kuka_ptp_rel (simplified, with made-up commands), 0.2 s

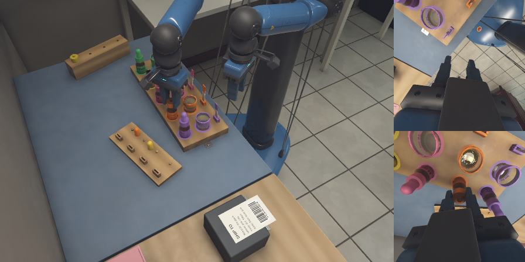R joints -46 22 71 0 -93 -165, 424 136 93, 0 0 -100, -51 86 0, 27. L joints 7 -28 133 0 -105 -69, 260 239 144, 0 0 -100, -88 -48 0, 35. Torso joints 833. Base. Camera 695 777 792, -31 -55 -77, -87 49 0

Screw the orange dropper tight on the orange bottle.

R: PTP_REL {A1 0.05, A2 0.05, A3 -0.77, A4 0.03, A5 0.71, A6 0.45}
R: GRIP(14.3)
L: PTP_REL {A1 0.06, A2 0.11, A3 -0.09, A4 0.01, A5 -0.05, A6 -0.06}
